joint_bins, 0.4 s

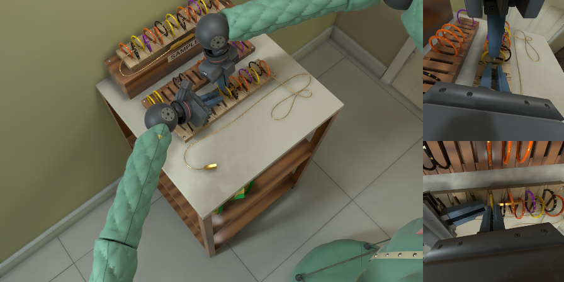R joints 98 25 -96 91 105 -92 60, 787 0 63, -17 -2 -99, 10 -99 0, 3. L joints 81 46 -89 101 -41 42 -66, 781 33 37, -5 -90 -42, -100 6 0, 10. Torso joints 481. Camera 337 422 1017, 32 -26 -91, -67 -74 -2

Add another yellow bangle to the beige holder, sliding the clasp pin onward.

128 128 128 128 128 128 128 42 128 128 128 128 128 128 128 23 128
